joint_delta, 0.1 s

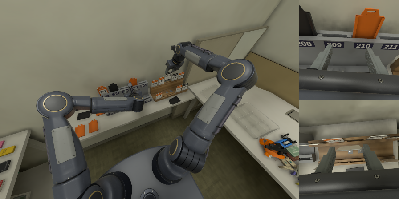R joints 43 28 39 73 -36 59 -5, 579 -424 225, 40 1 -92, 1 -100 0, 53. L joints -12 64 45 101 49 -78 112, 558 -100 161, 90 -3 -43, -4 -100 0, 65. Torso joints 496. Base. Camera 43 -32 684, 58 -24 -78, -39 -92 0

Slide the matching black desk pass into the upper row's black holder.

R467455504551501509557494 L602424545578584580433500 T499 B500500500
